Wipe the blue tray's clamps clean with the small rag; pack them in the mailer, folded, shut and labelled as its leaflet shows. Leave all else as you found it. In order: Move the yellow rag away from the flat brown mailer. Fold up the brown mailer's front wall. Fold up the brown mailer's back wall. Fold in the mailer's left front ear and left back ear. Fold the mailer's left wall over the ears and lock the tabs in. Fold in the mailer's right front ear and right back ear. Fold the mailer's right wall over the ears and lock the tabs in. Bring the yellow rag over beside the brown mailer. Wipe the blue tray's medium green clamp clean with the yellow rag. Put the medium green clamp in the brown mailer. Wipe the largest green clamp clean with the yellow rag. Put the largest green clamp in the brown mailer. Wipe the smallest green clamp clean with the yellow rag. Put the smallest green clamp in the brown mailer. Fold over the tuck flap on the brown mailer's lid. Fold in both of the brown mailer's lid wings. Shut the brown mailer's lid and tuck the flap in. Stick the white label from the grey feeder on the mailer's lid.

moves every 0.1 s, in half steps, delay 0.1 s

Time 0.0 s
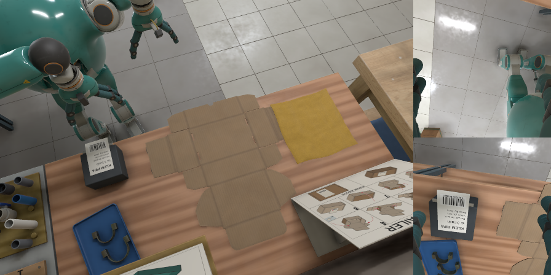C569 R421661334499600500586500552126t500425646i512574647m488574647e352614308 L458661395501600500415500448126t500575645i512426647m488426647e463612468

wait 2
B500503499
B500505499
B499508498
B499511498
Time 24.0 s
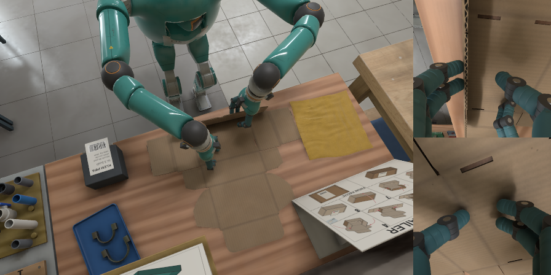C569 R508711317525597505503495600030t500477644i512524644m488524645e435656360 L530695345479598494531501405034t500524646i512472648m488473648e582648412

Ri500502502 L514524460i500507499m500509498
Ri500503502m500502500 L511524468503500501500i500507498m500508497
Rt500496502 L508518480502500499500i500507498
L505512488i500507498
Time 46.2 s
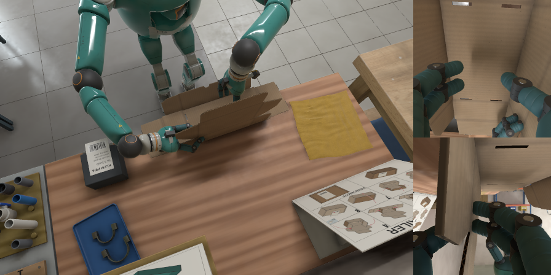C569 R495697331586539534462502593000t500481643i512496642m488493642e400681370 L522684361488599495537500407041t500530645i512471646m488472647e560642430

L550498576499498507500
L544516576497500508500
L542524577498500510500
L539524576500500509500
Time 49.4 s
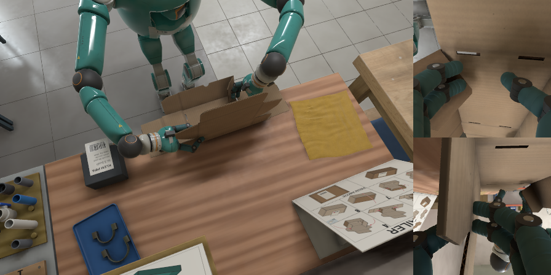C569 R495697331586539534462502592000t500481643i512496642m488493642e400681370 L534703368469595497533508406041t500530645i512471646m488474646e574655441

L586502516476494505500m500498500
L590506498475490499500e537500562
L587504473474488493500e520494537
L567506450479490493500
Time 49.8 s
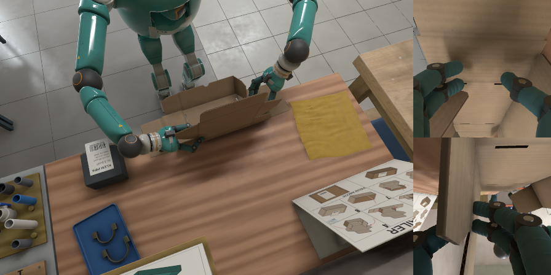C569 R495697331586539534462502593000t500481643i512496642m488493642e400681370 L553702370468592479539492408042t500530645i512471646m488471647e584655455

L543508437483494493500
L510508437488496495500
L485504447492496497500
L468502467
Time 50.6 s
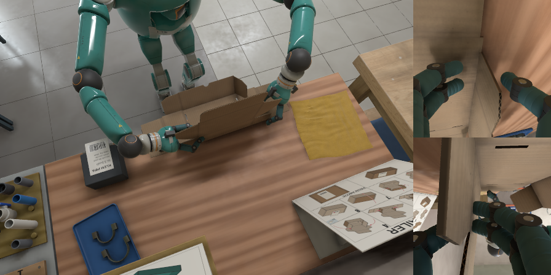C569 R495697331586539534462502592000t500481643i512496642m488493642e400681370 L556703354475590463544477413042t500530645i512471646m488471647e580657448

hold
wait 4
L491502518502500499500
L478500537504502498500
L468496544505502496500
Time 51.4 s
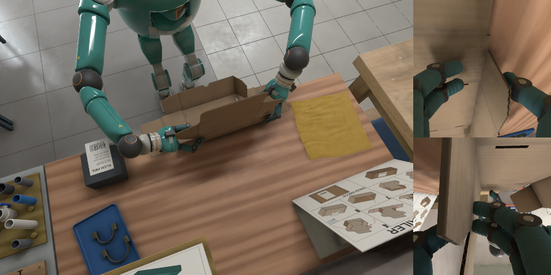C569 R495697331586539534462502592000t500481643i512496642m488493642e400681370 L554703356475590464543477413042t500530645i512471646m488471647e581657450

L458496545506502495500
L446498535508502494500
L441498520508500489500
L434500501506500486500t500499500
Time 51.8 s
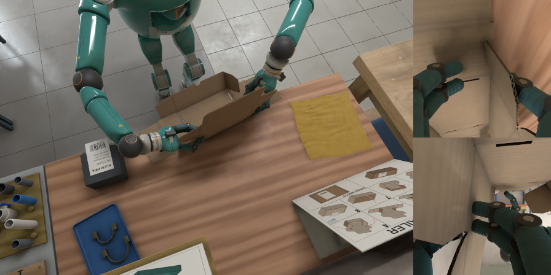C569 R495697332585539535462502592000t500481643i512496642m488493642e400681370 L545702366480593468542479412043t500531645i512471646m488471647e583654454

L432500484503500483500
L436498464498502481500t500498501
L442496450494502478500
L450496447492504479500t500499500i500499501
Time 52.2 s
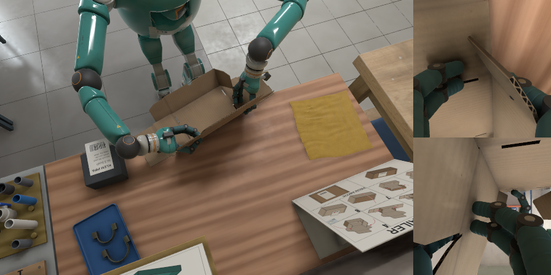C569 R493698330585540534463501593000t500480644i512497642m488493641e399680370 L535703363492595468543475413041t500530646i512473646m488471647e578653447

L458496456491508482500
R523524520 L478490491491510491500t500501499i500496502
R527526523 L496484524493510499500i500495502m500498501e519486526
R526528521 L526482534492510502500i500494502m500497501e536484551
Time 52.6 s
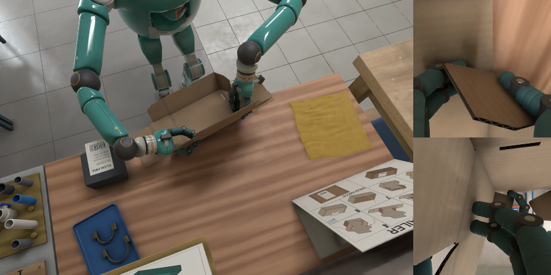C569 R492699330585540533463500593000t500480644i512497641m488493641e398681370 L533704360499593465543468415038t500529646i512474645m488473646e574653442

R516530514 L556482533488508503500t500501498i500493502m500497501
R505532506 L576488545491504509500
L577498562495504518500t500501499i500501500m500500499
R501528502 L576506574497506526500t500501500m500501499
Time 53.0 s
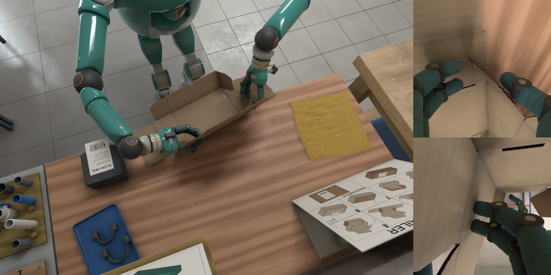C569 R494700332585539535462500592000t500480644i512498642m488493641e400681370 L545701370491591459542466416044t500530645i512468647m488470647e584651456

R501530502 L573510582499506530500t500500501m500501500
R502532504 L570512584499504530500
L569510582499504530500
R500532504 L568510580499504530500
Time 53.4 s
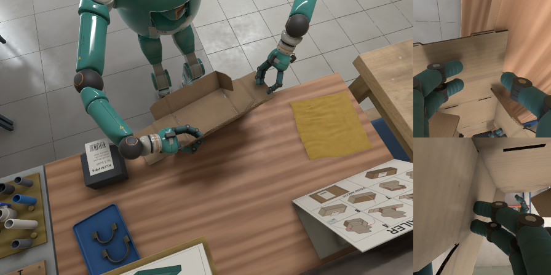C569 R494700331585539535462501592000t500480644i512498642m488493641e400681370 L560703388471586458545474415042t500530645i512470647m488471647e592650482

L565510578501504529500
R500534504 L552508561500504522500
L535506541499504516500
L519504520500502509500
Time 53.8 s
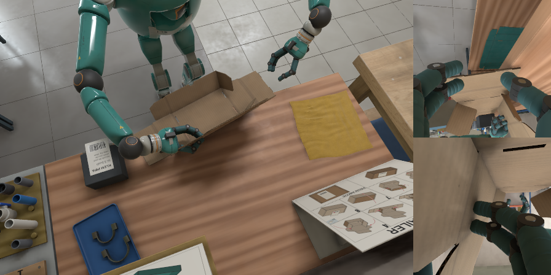C569 R494700331585539535462501592000t500480644i512498642m488493641e400681370 L572704403454579459547482414042t500530646i512470647m488471647e592646499

hold
hold
hold
R498534505
R496532511
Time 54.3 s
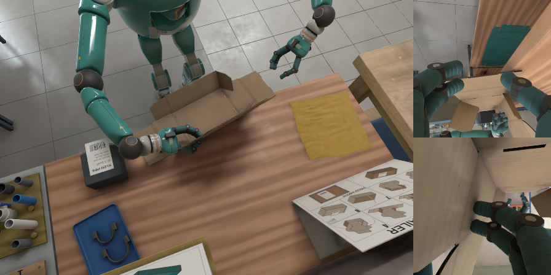C569 R494700331585539535462501592000t500480644i512498642m488493641e400681370 L574704405452577459547483413042t500530646i512470647m488471647e592645501

R492532515
R491534518
R489534519
R489534519
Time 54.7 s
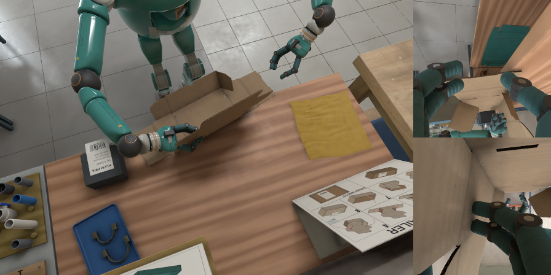C569 R493700333586539534462502592000t500480644i512496641m488493641e396683371 L574704405452577459547483413042t500530646i512470647m488471647e592645501

R492534515
R495534512
hold
hold
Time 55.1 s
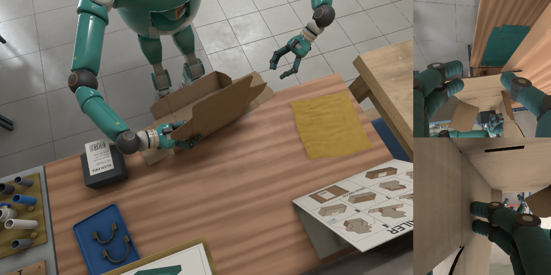C569 R492700335586539534462502592000t500480644i512494641m488494642e394683371 L574704405452577459547483413042t500530646i512470647m488471647e592645501

hold
L486494485503492501500t500495500i500506499m500505500
L471484468505484502500
L457476452508476503500t500495500i500506500m500505500
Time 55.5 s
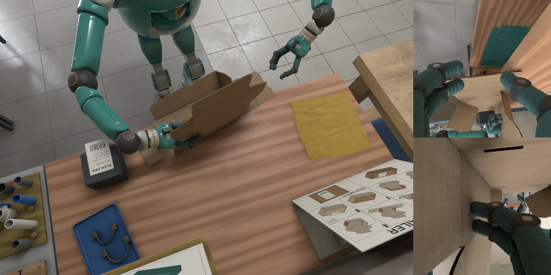C569 R492700335586539534462503592000t500480644i512494641m488494642e394683371 L573704404453578458549484414040t500529646i512472647m488472647e592646501

L449472440512470501500t500495500i500505500m500505500e502502459
L442468437512468503500t500495500i500505500m500505500
L442466435512466503500t500496499i500503499m500503499
L442468437512466503500t500489496i500508497m500509497
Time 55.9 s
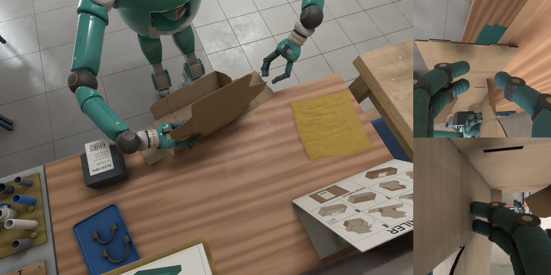C569 R492700335586539534462503592000t500480644i512494641m488494642e394683371 L560696390462581455568492427025t500521645i512479647m488479647e592647488

L442470437512466503500t500497499i500502499m500502499
L442476437510468502500t500494498i500505499m500505499
L449484440510472502500t500505502i500498502m500497502
L461506452507480501500
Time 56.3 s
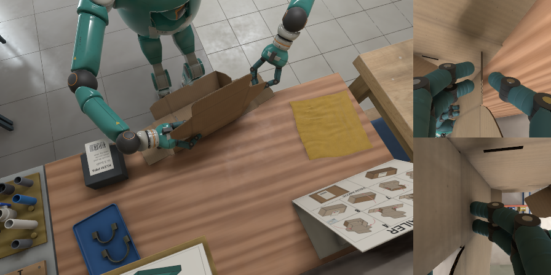C569 R492700335586539534462503592000t500480643i512494641m488494642e394683371 L549691378471584454582498443015t500515643i512484645m488484645e591647476

L476526465503490501500
L485534474501496502500
L489538478i500499500e493512477
L490536480e495506485
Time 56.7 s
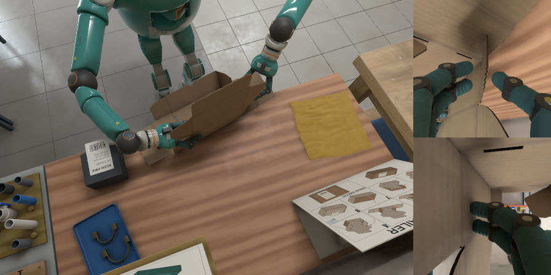C569 R492700335586539534462503592000t500480643i512494641m488494642e394683371 L543694370474585454587500452021t500520645i512482647m488481647e588650465

L491530482e495510485
L495520489
hold
hold
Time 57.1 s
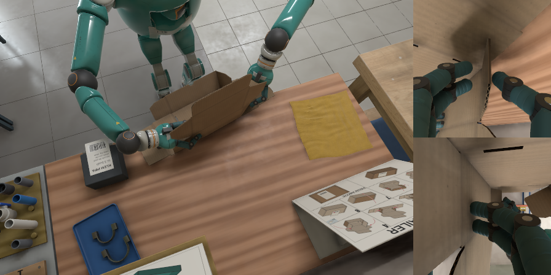C569 R492700335586539534462502592000t500480643i512494641m488494642e394683371 L541701367474585454587500452022t500520645i512481647m488481647e587652462

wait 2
Lt500497500i500504500m500505500
Lt500496500i500505500
Lt500496500i500505500m500506500
Lt500496500i500505500m500506500
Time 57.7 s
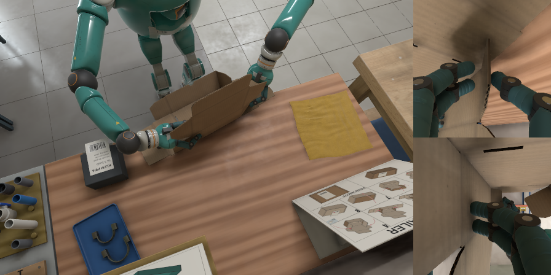C569 R492700335586539534462503592000t500480643i512494641m488494642e394683371 L541700367474585454588500452015t500517645i512485647m488485647e587652462

Lt500496500i500505500m500506500
Lt500496501i500505500m500506500
Lt500496501i500505500m500506500
Lt500495500i500505500m500505500
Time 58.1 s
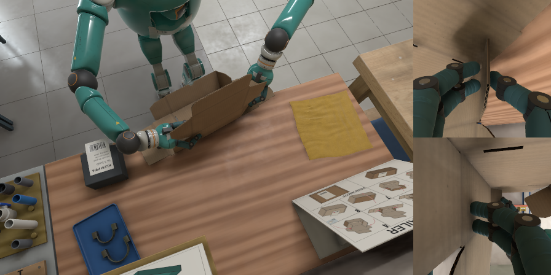C569 R492700335586539534462503592000t500480643i512494641m488494642e394683371 L541700367474585454588500452004t500512646i512491647m488493647e587652462

Lt500498500i500503500m500501500
Lt500492496i500505497m500507496
Lt500485492i500510494m500513493
Lt500479488i500514492m500517491
Lt500481489
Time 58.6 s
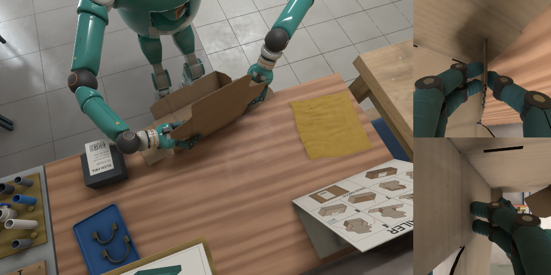C569 R492700335586539534462502592000t500480643i512494641m488494642e394683371 L541700367474585454587500452000t500510645i512494646m488494647e587652462

Lt500481490i500513494m500517492
hold
hold
L502498499
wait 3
L496498502502488499500
L490498503505478497500
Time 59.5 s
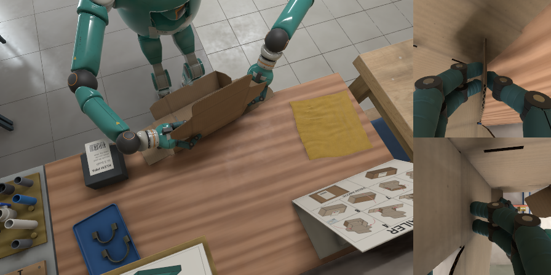C569 R492700335586539534462502592000t500480643i512494641m488494642e394683371 L541700367476585454589500455000t500509645i512495645m488494647e586652461

L487496504507472496500
L484496503507468496500
L483498502510468497500
L485498501510470497500
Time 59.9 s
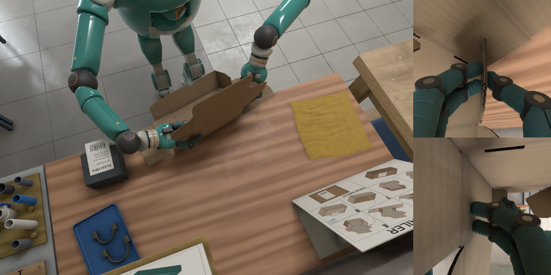C569 R492700335586539534462502592000t500480644i512494641m488494641e394683371 L538700368487588454596500473000t500509645i512494646m488495646e585650459

L485498492512470497500
L488498484514470497500
R496534506 L492498475513474500500
L494500470511480499500
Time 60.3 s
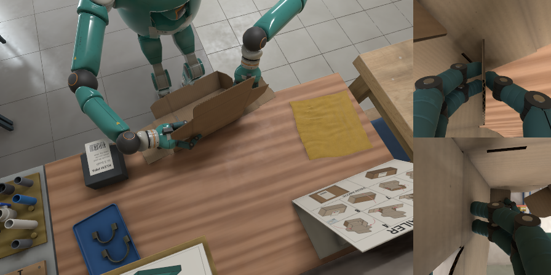C569 R492700335586539534462502593000t500480643i512495641m488494641e394683371 L536700366499592461600500497000t500509645i512494646m488496646e579648449

L496502469509486500500
L497506470507492501500
R501534506 L498508479504496500500i500515493m500514493
hold
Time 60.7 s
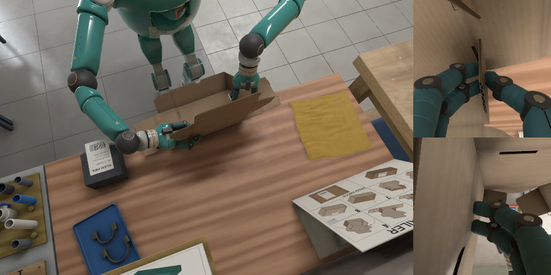C569 R492700335586539534462502593000t500481643i512497642m488493641e394683371 L535699361502594466600500505000t500509645i512493646m488497646e576648444

L499508494
hold
L498508496500504500500t500485493i500512494m500510495
L495508498500510500500t500495498i500504499m500503499
L492508502500516500500t500501500i500499500m500499500
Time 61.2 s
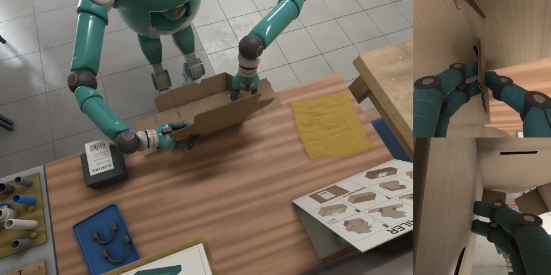C569 R492700335586539534463502593000t500481643i512497642m488493641e394683371 L535699361502594466600500506000t500509645i512493646m488497646e575648443

L491506504502518499500t500502500i500498500m500498500
L490506507502518499500t500502499i500498499m500496500e502492504
L490506507502518499500t500502499i500497499m500495500e502492504
L493504508500518500500t500511500i500488500m500484501e506500508
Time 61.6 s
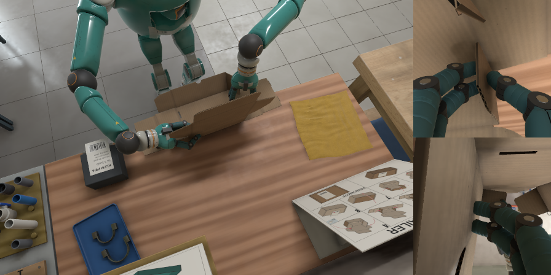C569 R492700335586539534462502593000t500481643i512497642m488493641e394683371 L533699362499594466600499494005t500514646i512490647m488495646e575647443

L492502506500518500500t500520499i500481500m500478501
L494500505502516499500t500520499i500485501m500481501
L494500505502516499500t500515498i500491500
R501534506 L492500506500516500500t500508499
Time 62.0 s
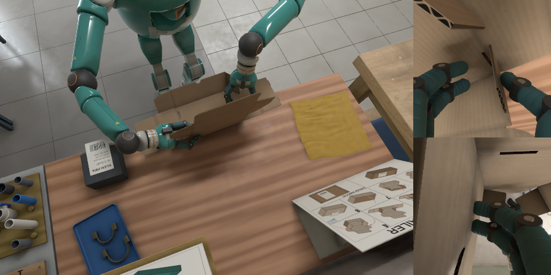C569 R492700335586539534462502593000t500481643i512497642m488493641e394683371 L531699364496594466598498481041t500533645i512474647m488476647e576647445

L492500506499516498500
L491502504501518497500t500499500
L479506502502518495500t500496500
L466510494501516493500t500494501
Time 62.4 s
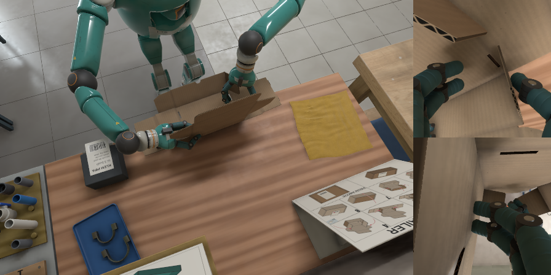C569 R492700335586539534462502593000t500481643i512497642m488493641e394683371 L529699365493594467595497469053t500541644i512471647m488471647e577648445

L460510486499512489500t500493501
L463510478499510489500t500492501
L471510472497508490500t500493500
L479510466496504491500t500494500
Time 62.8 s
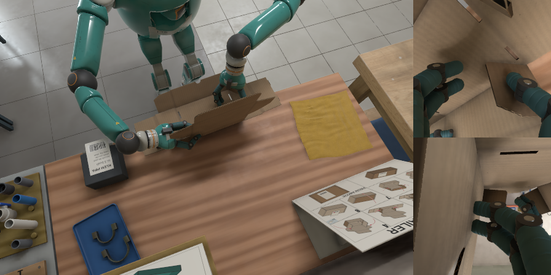C569 R492700335586539534462502593000t500481643i512497642m488493641e394683371 L521701363496595468591490460047t500535645i512471647m488471647e572648439

L486510467496500493500
L491508469496498495500
L498504479494498496500
L503500492
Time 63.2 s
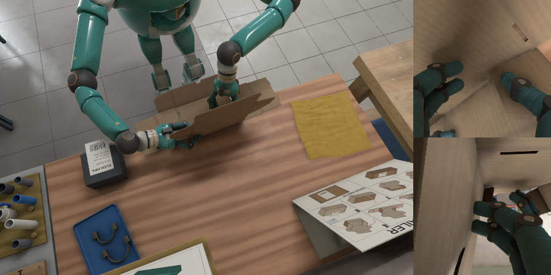C569 R492700335586539534462502593000t500481643i512497642m488493641e394683371 L518702356501593464590483459041t500529645i512471647m488471647e566649433

L509492518498500501500t500501500
L518484542498502505500
L532482551499504507500t500502500
L540478550498508505500t500502500
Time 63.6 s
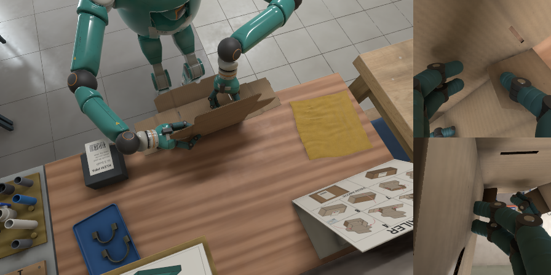C569 R492700335586539534462502593000t500481643i512497642m488493641e394683371 L520700360500593463590483459041t500529645i512471647m488471647e570648437

Re502510504 L541466547497512504500t500502500e544478563
L538450546497518504500
L540444550497522504500t500499500
L546450553495526504500
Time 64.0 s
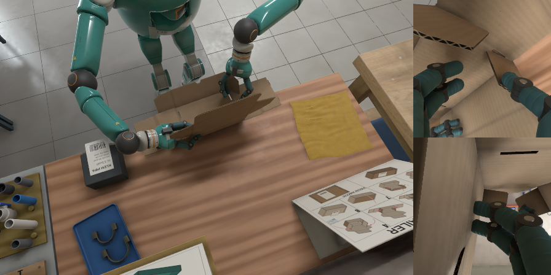C569 R492700335586539534462502593000t500481643i512497642m488493641e394683371 L528692371494592461586485452044t500531645i512471647m488471647e580644451

L562472559493530508500
L575498562492534511500
L581512565490534512500
L580518563490532512500
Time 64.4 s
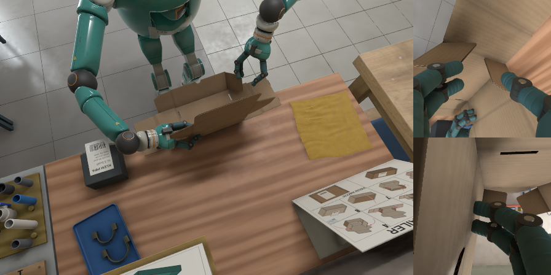C569 R492700335586539534462502593000t500481643i512497642m488493641e394683371 L541686384480589459574486434042t500530645i512471647m488471647e589643472

L575532563490530512500
L571550563488528512500
L566560561487524511500
L558562556489520510500
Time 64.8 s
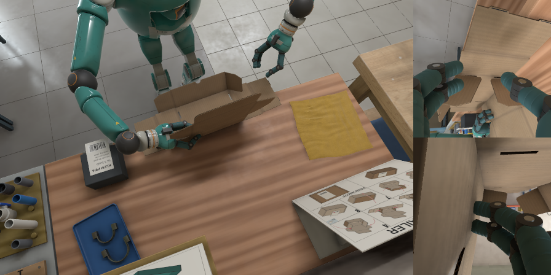C569 R492700335586539534462502593000t500481643i512497642m488493641e394683371 L557693399463583458559486420042t500530645i512471647m488471647e592643496

L546550544493516508500
L531536532495512504500
L516518514496508502500
hold
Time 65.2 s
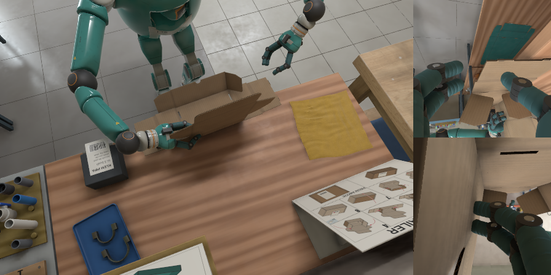C569 R492700335586539534462502593000t500481643i512497642m488493641e394683371 L566703409453577458550484415042t500530645i512471647m488471647e591641506

hold
L499502498
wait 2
L501504497
L499504498
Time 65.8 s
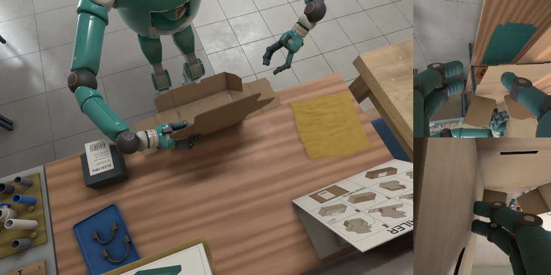C569 R492700335586539534462502593000t500481643i512497642m488493641e394683371 L567704409452577458549483414042t500530645i512471647m488471647e590641506

L499504498
hold
hold
hold
L479500493501498497500t500508500i500492500m500491500
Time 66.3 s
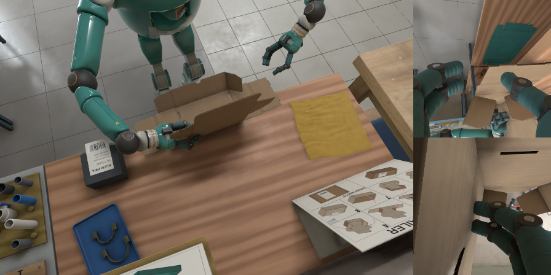C569 R492700335586539534462502593000t500481643i512497642m488493641e394683371 L567704409452577458549483414042t500530645i512471647m488471647e591641506

L453498485503498492500t500510500i500490500m500490500
L428496480503498488500
L412496474502498486500
L405498473504498485500e508508452
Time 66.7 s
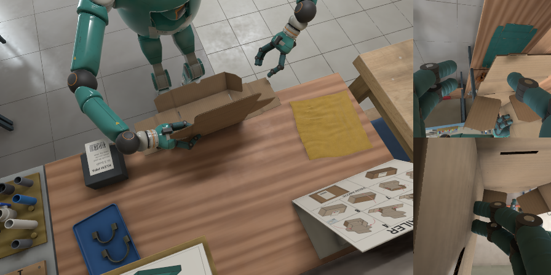C569 R492700335586539534462502593000t500481643i512497642m488493641e394683371 L558704407457580458549482415059t500539645i512463647m488463647e591642503

L405496473504496485500e505510433
L410494470504496485500
L418496469504498485500
L438492464504498485500
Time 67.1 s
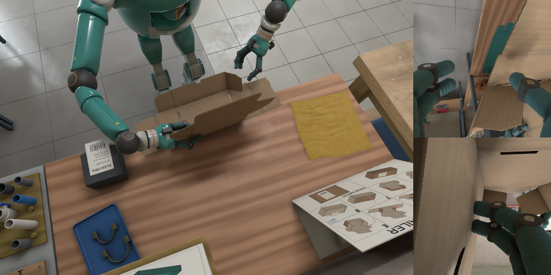C569 R492700335586539534462502593000t500481643i512497642m488493641e394683371 L537703401468586459548478415062t500540645i512461647m488462647e592645489

L456490459506498484500
L466490461505498487500
L468494467503500492500
L473498476
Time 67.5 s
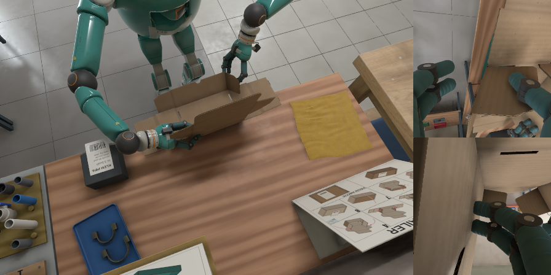C569 R492700335586539534462502593000t500481643i512497642m488493641e394683371 L526701394479590462547475415062t500540645i512461647m488462647e589648470

L476500483
L489500492
L504500500
L523498515
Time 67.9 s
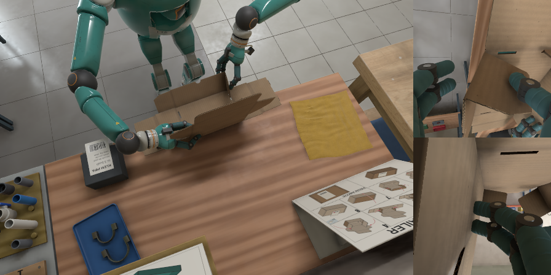C569 R492700335586539534462502593000t500481643i512497642m488493641e394683371 L521700390480590462546475415062t500540645i512461647m488462647e587649463

L535490525
L529464524
L511440514501500497500e501466520
L487436500503500492500e489464481
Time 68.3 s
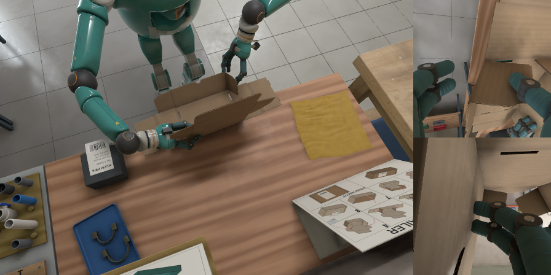C569 R492700335586539534462502593000t500481643i512497642m488493641e394683371 L526696395480590462546474415062t500540645i512461647m488462647e589646471

L465444488504500485500
L443468474506498475500
L425492465505498469500
L415510459505498469500
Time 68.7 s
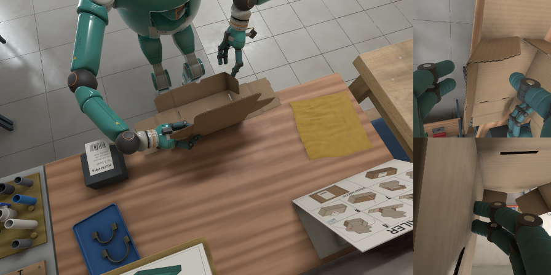C569 R492700335586539534462502593000t500481643i512497642m488493641e394683371 L519685393491593464543471415062t500540645i512461647m488462647e583640459

L415522459505500473500
L420536459504500485500e416500410
L425548461e429512432
L436550460
